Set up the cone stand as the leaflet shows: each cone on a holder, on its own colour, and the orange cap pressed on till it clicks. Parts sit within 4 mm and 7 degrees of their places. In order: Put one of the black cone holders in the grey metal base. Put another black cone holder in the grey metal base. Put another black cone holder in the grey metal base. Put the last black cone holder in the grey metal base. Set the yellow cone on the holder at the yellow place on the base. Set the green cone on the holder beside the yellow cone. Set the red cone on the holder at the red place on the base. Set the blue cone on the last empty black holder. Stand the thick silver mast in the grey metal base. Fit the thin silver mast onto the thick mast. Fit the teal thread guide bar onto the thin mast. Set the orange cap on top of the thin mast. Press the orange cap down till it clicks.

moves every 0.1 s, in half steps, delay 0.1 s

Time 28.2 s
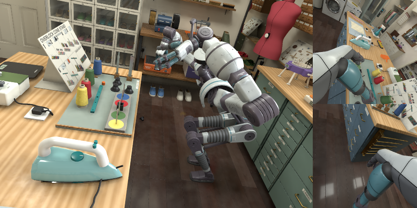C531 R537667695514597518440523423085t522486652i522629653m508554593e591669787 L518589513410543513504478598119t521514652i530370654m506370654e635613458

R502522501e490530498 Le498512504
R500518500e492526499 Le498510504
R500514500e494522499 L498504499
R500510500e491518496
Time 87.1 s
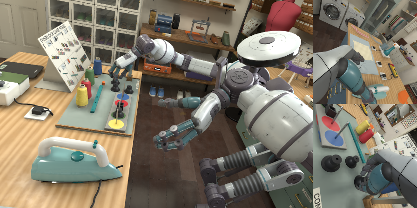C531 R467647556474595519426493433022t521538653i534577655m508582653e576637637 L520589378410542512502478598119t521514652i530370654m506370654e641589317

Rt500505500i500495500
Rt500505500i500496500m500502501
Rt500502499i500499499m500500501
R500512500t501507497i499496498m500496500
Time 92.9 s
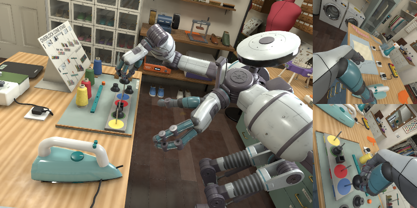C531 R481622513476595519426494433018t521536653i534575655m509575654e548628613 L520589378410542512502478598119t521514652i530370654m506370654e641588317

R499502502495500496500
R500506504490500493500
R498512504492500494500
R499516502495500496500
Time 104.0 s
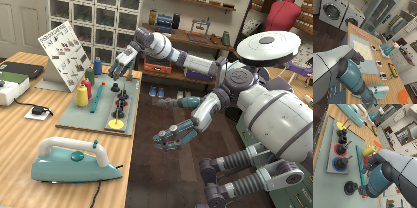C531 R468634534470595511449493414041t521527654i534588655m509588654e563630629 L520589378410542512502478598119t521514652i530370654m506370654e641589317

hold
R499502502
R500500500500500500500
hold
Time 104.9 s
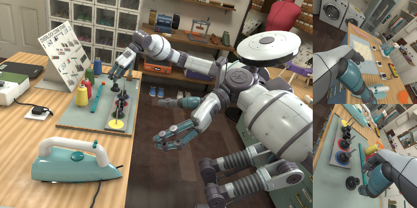C531 R467640537469594510453494412041t521527654i534588655m509588654e566632630 L520589378410542512502478598119t521514652i530370654m506370654e641588317

R500538500t500507499i500495500m500496500
R500526500t500506500i500495500
Ri500495500m500496500
R500506500t500503500i500495500m500496500
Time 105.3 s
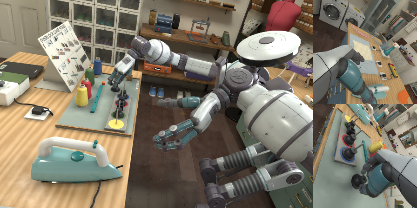C531 R467648537469594510453494412032t521532653i534584655m509585654e568636631 L520589378410542512502478598119t521514652i530370654m506370654e641589317

Rt500504500i500495500m500496500
Rt500504500i500495500m500496500
Rt500504500i500495500m500496500
Rt500499500i500499500m500496500
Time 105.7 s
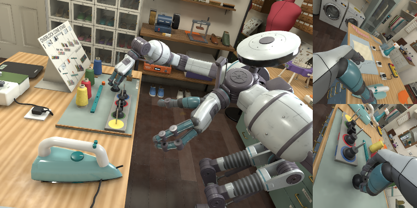C531 R467649537469594510453494412023t521536653i534578655m509580654e568636631 L520589378410542512502478598119t521514652i530370654m506370654e641588317

Rm500496501
Rm500496500
Rm500495500
Rt500503499i500498499m500499499
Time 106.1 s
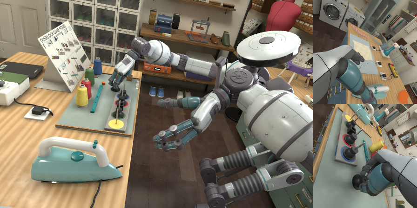C531 R467648537469594510453494412022t521535653i534578655m509576655e568636631 L520589378410542512502478598119t521514652i530370654m506370654e641588317

Rt500508498i499496499m500498499
Rt501511498i499495499m500497498
hold
Rt501511498i499495499m500495498
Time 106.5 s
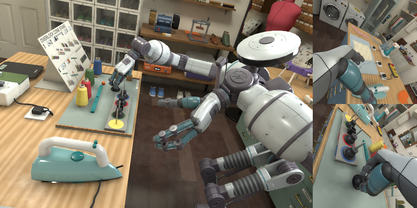C531 R467648537469594510453494412019t521536653i534577655m509575654e568636631 L520589378410542512502478598119t521514652i530370654m506370654e641588317

Rt501512497i499494498m500494498
hold
hold
R499478497e491484496
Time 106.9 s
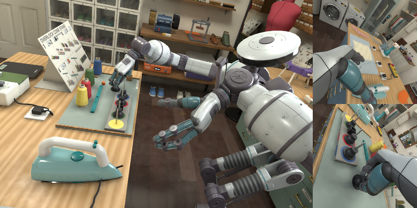C531 R467648537469594510453494412018t521537653i534576655m509575654e568636631 L520589378410542512502478598119t521514652i530370654m506370654e641588317

R498456490e484476493
R497436468t501513496i499493498
R493432442t501512497i499494498
R488442418i499493498
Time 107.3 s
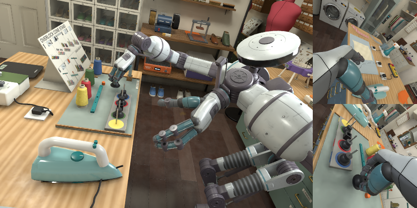C531 R467639532469595510453494412018t521537653i534576655m509575655e564632629 L520589378410542511502478598119t521514652i530370654m506370654e641588317

R487460402i499494498
R486472395e436482428
R488472394500500500500e440478427
R496472395
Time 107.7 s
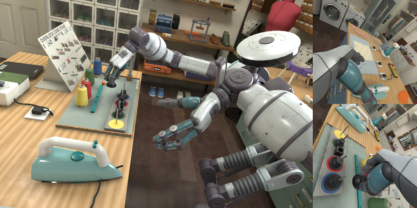C531 R464630512469595510453494412018t521537653i534576654m509575655e551628615 L520589378410543511502478598119t521514652i530370654m506370654e641588317

R503472394
R512470394
R520472395
R530472397e464474434
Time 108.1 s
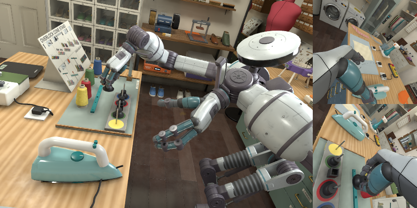C531 R465624490470595510453494412018t521537653i534576654m509575655e539624599 L520590378410543511502478598119t521514652i530370654m506370654e641588317

R538472401e468472435
R545470404e471474437
R549474406e474478436
R550474408498498499500e477476435
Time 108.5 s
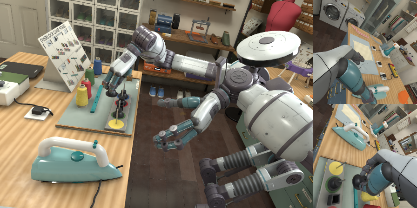C531 R473618469469595510453494412018t521537653i534576654m509575654e532619585 L520589378410542511502478598119t521514652i530370654m506370654e641588317

R547480414
R536502435
R522530460
R509538484
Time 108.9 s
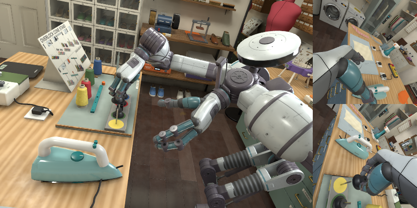C531 R481617452470595510453494412018t521537653i534576654m509575654e527615572 L520589378410542511502478598119t521514652i530370654m506370654e641588317

R502530496
R499514502
R502506501
hold
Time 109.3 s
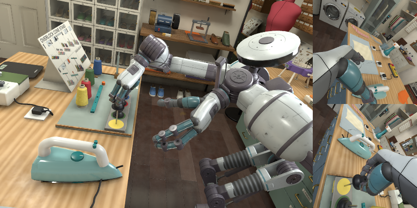C531 R482622451470595509453494412018t521537653i534576654m509575654e527619571 L520589378410542512502478598119t521514652i530370654m506370654e641589317

R500500500
R497500501
R497508501499500497500
R499518502498500495500
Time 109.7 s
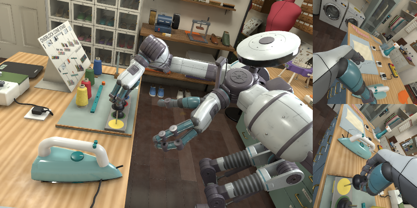C531 R482622451470595509453494412018t521537653i534576654m509575654e527619571 L520589378410542512502478598119t521514652i530370654m506370654e641589317

R500524500
R500528500
R500542500
R500556500
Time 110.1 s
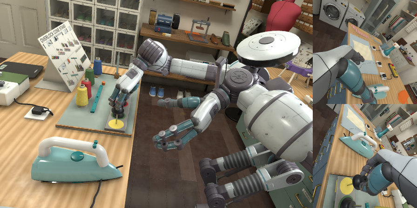C531 R482628451472596508453494412018t521537653i534576654m509575654e528622572 L520589378410542512502478598119t521514652i530370654m506370654e641589317

R500566500e508532512
R500564500
R500552500
R500536500t500509498i499495499m500496498
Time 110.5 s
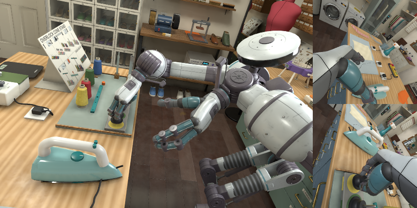C531 R482641451472596508453494412018t521537653i534576654m509575654e529629574 L520589378410542512502478598119t521514652i530370654m506370654e641589317

R500518500t500503499i500498499m500499499
R500508500t500499500i500501500m500501500
hold
Ri500501500m500501500
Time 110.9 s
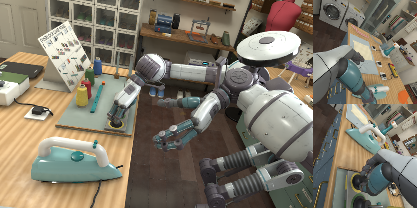C531 R482645451472596508453494412021t521535653i534577654m509576654e530632575 L520589378410542512502478598119t521514652i530370654m506370654e641588317

R500500500t500499500i500501500m500501500
Rt500497500i500503500m500503500
Rt500493500i500508500m500509500
Rt500491500i500510500m500512500
Rt500495500m500509500
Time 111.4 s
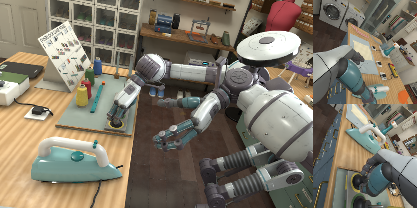C531 R482645451472596508453494412028t521532653i534581654m509580655e530632575 L520589378410542512502478598119t521514652i530370654m506370654e641588317

R500494500t500502500i499500500m500501500
R500474500t501500500i499501500m500501500
R497450503t500496500i500504500m500504500
R488426508t500491500i500509500m500509500
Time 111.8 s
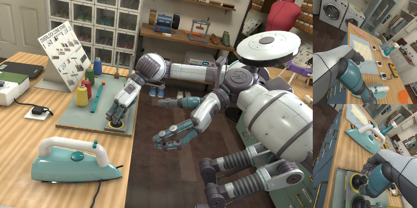C531 R482643451472596508453494412037t521529653i533587655m509587655e530631575 L520589378410542512502478598119t521514652i530370654m506370654e641588317

R474418519499504502500t500490500i500510500m500510500e494448499
R451426535497510503500
R430450550494514504500i500503500m500503500
R417474557491516505500
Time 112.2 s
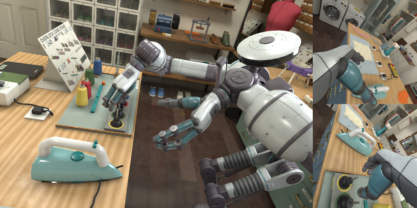C531 R476627455471595508451492413058t521519653i534597655m509598655e529622575 L520589378410542512502478598119t521514652i530370654m506370654e641588317

R412486559490518507500
R411494561492520508500e509502528
R411492561492520508500e508498526
R414492560492518508500
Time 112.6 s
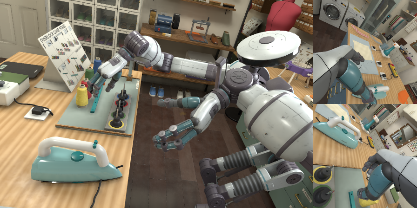C531 R458623468469595506440485421060t521518653i534598655m509598655e530622580 L520590378410542512502478598119t521514652i530370654m506370654e641589317

R419492558493516506500
R430494548495514506500
R446496537495512506500
R463498523496508505500
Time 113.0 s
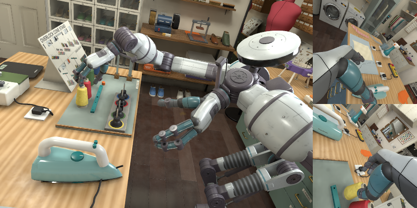C531 R441621480466594505432479430060t521518653i534598655m509598655e532622583 L520589378410542512502478598119t521514652i530370654m506370654e641588317

R477498516498506504500
R490498507
hold
hold
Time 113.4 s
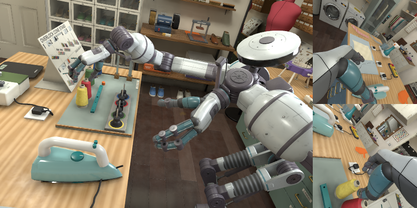C531 R436621484464593505429476433060t521518653i534598655m509598655e532623584 L520589378410542512502478598119t521514652i530370654m506370654e641588317

hold
R500514500
R500530500
R500542500e505516509
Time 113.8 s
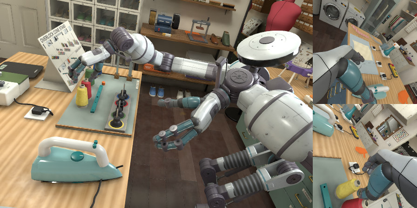C531 R436622484464593505429476433060t521518653i534598655m509598655e532624584 L520589378410542512502478598119t521514652i530370654m506370654e641588317

R500544500t500503500i500498500m500498500
R500544500t500506500i500495500m500494500
R500542500t500509500i500492500m500491500
R500532500t500511500i500490500m500490500
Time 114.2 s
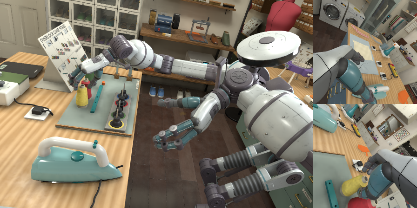C531 R436631484464593505429476433053t521522653i534595655m509595655e533628586 L520589378410542512502478598119t521514652i530370654m506370654e641588317

R500522500t500511500i500489500m500490500
R500510500t500509500i500493500m500495500
Rt500500499i500499499m500498499
Rt501505498i499498499m500496498
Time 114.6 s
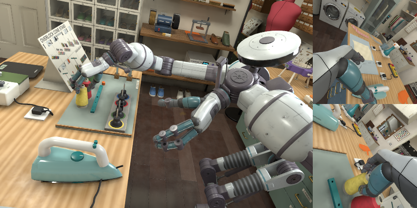C531 R436635484463593505429476433038t521529654i534587655m509588655e534631586 L520589378410542512502478598119t521514652i530370654m506370654e641588317

Rt502511497i499495498m499493497
Rt502513498i499494499m499492498
Rt502513498
R500500500
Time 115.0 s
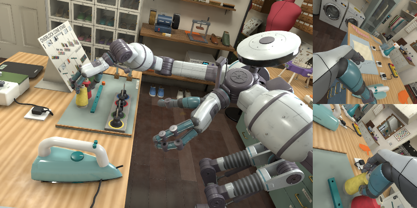C531 R436635484464593505429476433037t521529653i533587654m509588654e534631586 L520589378410542512502478598119t521514652i530370654m506370654e641588317

R501482498
R505458494
R525430483
R549418469e490454489
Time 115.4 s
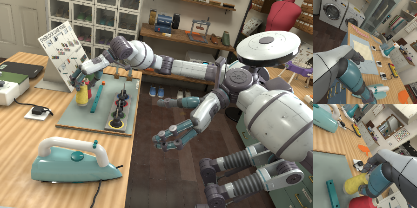C531 R436629483464593505429476433037t522529653i533586654m508587654e533629586 L519590378410542511502478598119t521514652i530370654m506370654e641588317

R569428454e490460487
R582444444e489468480
R586456440e489474475
R586456440e488470473
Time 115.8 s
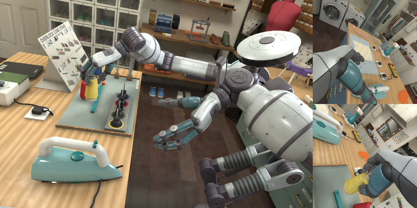C531 R451615473463593505429476433037t522529653i533586654m508587654e531621583 L520589378410542511502478598119t521514652i530370654m506370654e641588317

R587456442
R590456441
R588454441
R583460443
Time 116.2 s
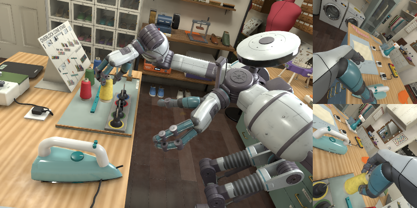C531 R470606460463593505429476433037t522529653i533586654m508587654e528615576 L520589378410542511502478598119t521514652i530370654m506370654e641588317

R563488456t500513497e492480468
R544518471
R518532488
R506530496
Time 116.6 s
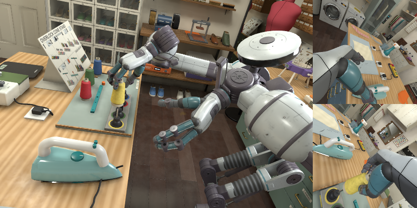C531 R482605452463593505429476433037t522529653i533586654m508587654e527612569 L520589378410542512502478598119t521514652i530370654m506370654e641588317

R500518500
hold
hold
hold
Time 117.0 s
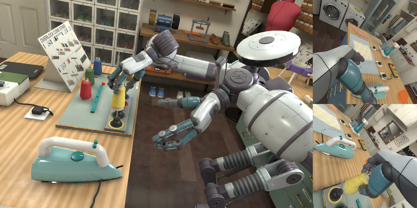C531 R482609452464593505429476433037t522529653i533586654m508587654e527614569 L520589378410542512502478598119t521514652i530370654m506370654e641588317

R498514499501500498500
R498532499502500496500
R498552499502500496500t499513497m501494498
R499562502e504532511
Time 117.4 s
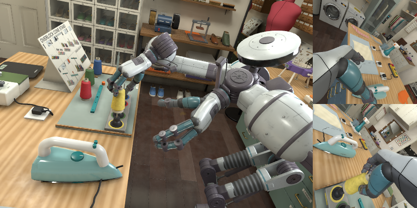C531 R482613452465594506429478433037t522529653i533586654m508587654e527616569 L520589378410542512502478598119t521514652i530370654m506370654e641588317

R499566502e506534516
R499562502
R500548500
R503534499t500510498i500496499m500495499
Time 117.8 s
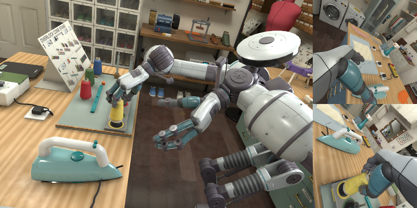C531 R482627452466594506429478433037t521529653i533586654m510587654e528623572 L520589378410542512502478598119t521514652i530370654m506370654e641589317

R501516498t500503500i500499500m500498500
R500508500t500499500i500501500m500501500
R500502500
Ri500501500m500501500
